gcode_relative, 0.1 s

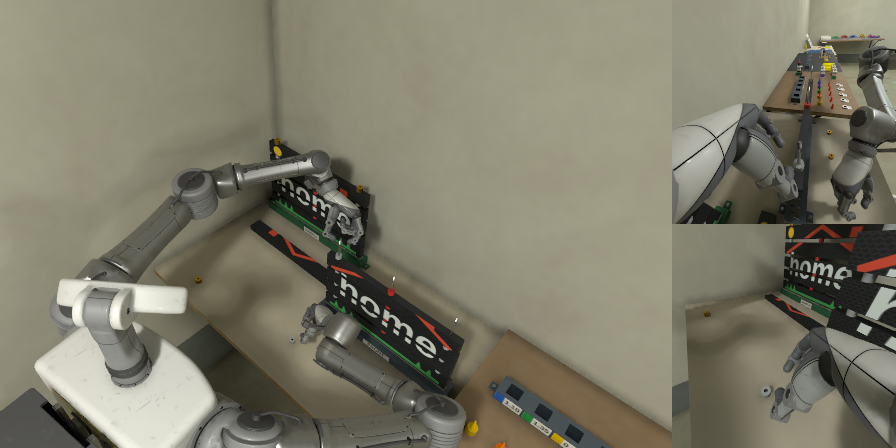R 534 -10 68, -26 43 -86, 86 51 -1, 15, tips 16 29 122, 18 73 124, 7 47 80, -11 44 71. L 714 -15 297, -47 -19 -86, -38 92 0, 19, tips 16 -26 123, 18 -75 124, 7 -47 80, -11 -43 71. Base. Camera -131 -519 1270, 62 39 -68, 56 -83 4

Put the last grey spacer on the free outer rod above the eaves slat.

T1 G91 G1 X-0.5 Y1.6 Z-2.8 A0.0 B0.0 C0.0 S15.0
T2 G91 G1 X0.0 Y0.0 Z0.0 A0.0 B0.0 C0.0 S18.8
